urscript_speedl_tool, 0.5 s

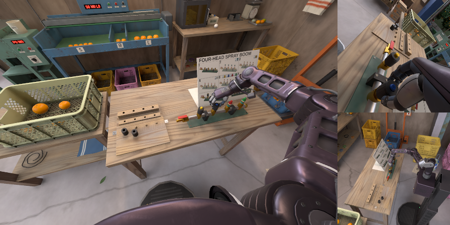R 259 462 410, -1 100 0, -100 -1 0, 25, tips 13 19 105, 20 57 106, 5 56 106, -8 34 55, -18 33 50. Base. Head -9 52. Camera 569, 0 79 61, 100 0 0

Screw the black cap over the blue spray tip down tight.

speedl(in_tool([0.002, -0.003, 0.001, 0.01, 0.00, 1.53]), a=5)
rq_move(232)
set_thumb([0.004, 0.035, -0.013])
set_index([-0.003, -0.023, -0.005])
set_middle([0.000, -0.011, -0.007])
set_ring([0.000, 0.000, -0.007])
set_little([0.003, 0.000, -0.006])
set_base([0.000, 0.000, 0.000])
set_head([0.00, 0.00])
